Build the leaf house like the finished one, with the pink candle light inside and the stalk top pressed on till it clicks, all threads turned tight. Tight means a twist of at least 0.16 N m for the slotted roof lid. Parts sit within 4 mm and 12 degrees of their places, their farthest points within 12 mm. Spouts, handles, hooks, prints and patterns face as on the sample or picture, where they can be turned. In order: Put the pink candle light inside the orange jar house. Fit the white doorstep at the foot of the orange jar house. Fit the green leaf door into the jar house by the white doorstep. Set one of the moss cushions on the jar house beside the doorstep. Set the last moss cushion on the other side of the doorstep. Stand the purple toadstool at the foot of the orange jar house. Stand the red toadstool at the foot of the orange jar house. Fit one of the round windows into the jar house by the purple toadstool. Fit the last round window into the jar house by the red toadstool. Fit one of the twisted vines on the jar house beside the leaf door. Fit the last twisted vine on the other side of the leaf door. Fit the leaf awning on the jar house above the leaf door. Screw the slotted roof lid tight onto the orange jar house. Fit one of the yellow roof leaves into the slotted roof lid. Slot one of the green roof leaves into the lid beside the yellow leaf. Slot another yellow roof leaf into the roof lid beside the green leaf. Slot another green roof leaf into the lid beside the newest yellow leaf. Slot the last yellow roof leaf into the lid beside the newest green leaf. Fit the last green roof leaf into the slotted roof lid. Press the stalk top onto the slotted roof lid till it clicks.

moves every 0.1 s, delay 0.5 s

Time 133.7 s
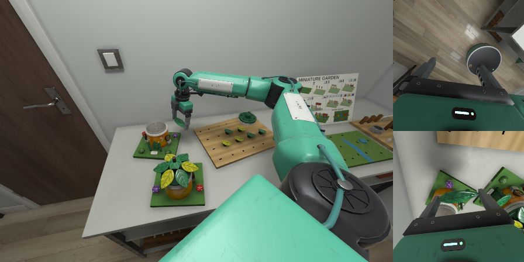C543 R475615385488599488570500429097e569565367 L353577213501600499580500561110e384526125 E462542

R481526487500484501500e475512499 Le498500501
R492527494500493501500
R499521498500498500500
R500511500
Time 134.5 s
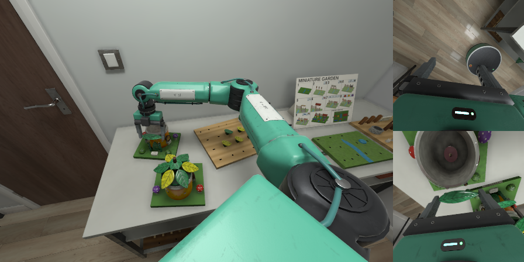C543 R448625369498598482600501490097e542570369 L354577213501600499580500561110e384526125 E462542

hold
hold
R502499500
R503499500
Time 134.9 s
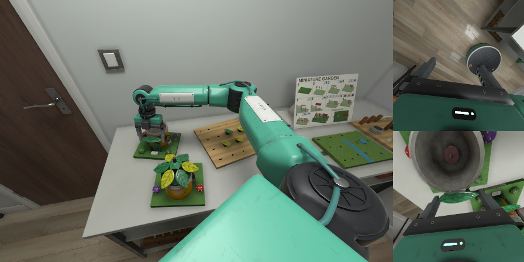C543 R447627369498598483600500490097e542571369 L354577213501600499580500561110e384526125 E462542

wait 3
R501500500
R502501500499499500500
R502502500
R501503500499500500500
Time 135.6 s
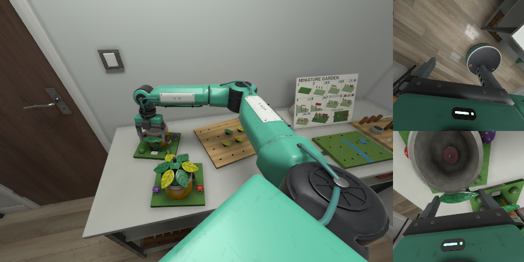C543 R448627369498598483600500490097e542571369 L354577213501600499580500561110e384526125 E462542

R501503500
R501503499
R501504499
R501504500
R502504500
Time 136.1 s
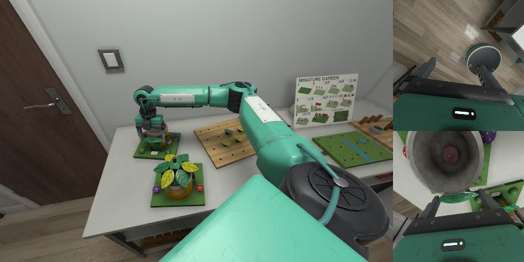C543 R448629369498598481600500491097e542571369 L354577213501600499580500561110e384526125 E462542

R502506499
hold
R501504500
R502502500
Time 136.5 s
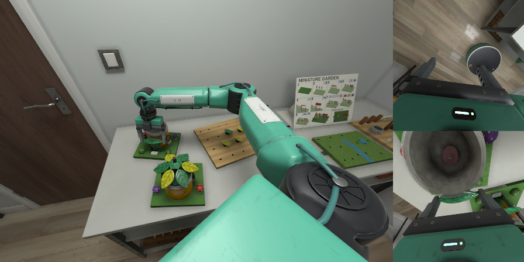C543 R448630369498598481600500491097e542572369 L354577213501600499580500561110e384526125 E462542

R502500499
hold
hold
hold
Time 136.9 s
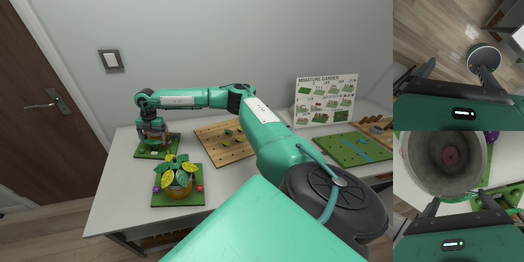C543 R448631369498598481600500491097e542573369 L354578213501600499580500561110e384526125 E462542

R501499500500500500511
hold
hold
hold
hold
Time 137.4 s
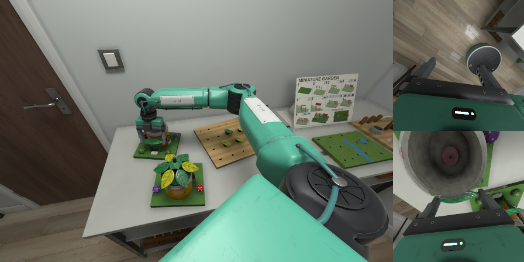C543 R448631369498598481600500491097e542572369 L354577213501600499580500561110e384526125 E462542

hold
R502491499
R503482500500500501460
R510471505501501501460
R521464511501502500460
R538469518501503500473
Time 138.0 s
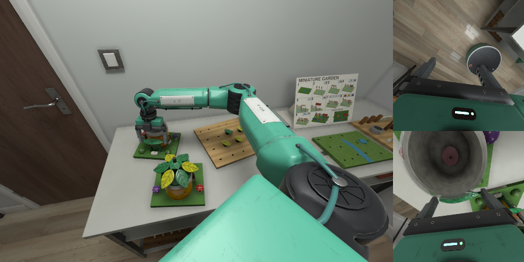C543 R448631369498598481600500491108e542572369 L354577213501600499580500561110e384526125 E462542

R551479524502504500500
R558488528502504499500
R559494529502505499500e547494493
R558499528502505499500e546494490
